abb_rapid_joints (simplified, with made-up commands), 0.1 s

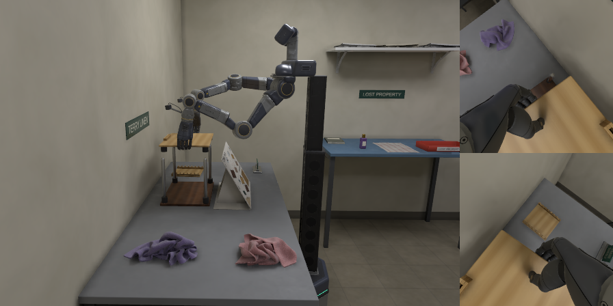R joints 1 90 -108 45 -81 70 -52, 631 28 1112, 5 64 -77, 17 -76 -62, 20, tips 15 34 123, 21 73 125, 4 64 125, -12 66 121, -27 78 109. L joints 26 51 -12 66 14 -107 85, 594 331 1115, 20 -62 -76, 0 -78 63, 20, tips 16 -34 124, 21 -73 125, 4 -63 126, -12 -65 121, -28 -75 109. Torso joints 780. Base. Camera 115 2040 1508, 13 -96 -24, -99 -13 0
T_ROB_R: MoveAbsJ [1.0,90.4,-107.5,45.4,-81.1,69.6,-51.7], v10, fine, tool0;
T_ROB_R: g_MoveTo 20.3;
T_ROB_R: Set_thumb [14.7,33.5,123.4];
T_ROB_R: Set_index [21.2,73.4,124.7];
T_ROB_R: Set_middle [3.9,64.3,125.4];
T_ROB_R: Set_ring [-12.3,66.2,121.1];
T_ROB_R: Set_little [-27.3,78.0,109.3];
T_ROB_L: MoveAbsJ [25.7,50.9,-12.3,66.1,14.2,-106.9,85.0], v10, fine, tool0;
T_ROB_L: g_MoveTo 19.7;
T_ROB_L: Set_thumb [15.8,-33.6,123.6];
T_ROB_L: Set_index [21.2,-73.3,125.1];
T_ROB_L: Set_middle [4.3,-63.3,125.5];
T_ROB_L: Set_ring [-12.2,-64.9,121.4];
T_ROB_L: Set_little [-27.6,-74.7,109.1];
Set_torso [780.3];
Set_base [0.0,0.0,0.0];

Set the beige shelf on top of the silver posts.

T_ROB_R: MoveAbsJ [-5.1,89.8,-107.9,41.0,-81.7,70.7,-49.8], v300, fine, tool0;
T_ROB_R: g_MoveTo 5.2;
T_ROB_R: Set_thumb [14.7,47.5,118.4];
T_ROB_R: Set_index [21.2,62.4,122.7];
T_ROB_R: Set_middle [3.9,55.3,121.4];
T_ROB_R: Set_ring [-12.4,62.9,120.1];
T_ROB_R: Set_little [-27.1,78.7,109.3];
T_ROB_L: MoveAbsJ [28.5,52.1,-12.2,63.9,13.5,-106.2,81.5], v200, fine, tool0;
T_ROB_L: g_MoveTo 5.2;
T_ROB_L: Set_thumb [15.6,-48.7,118.6];
T_ROB_L: Set_index [21.0,-64.9,123.9];
T_ROB_L: Set_middle [4.7,-56.5,123.2];
T_ROB_L: Set_ring [-11.9,-61.7,120.6];
T_ROB_L: Set_little [-27.2,-72.2,109.1];
Set_base [-0.1,0.0,0.0];
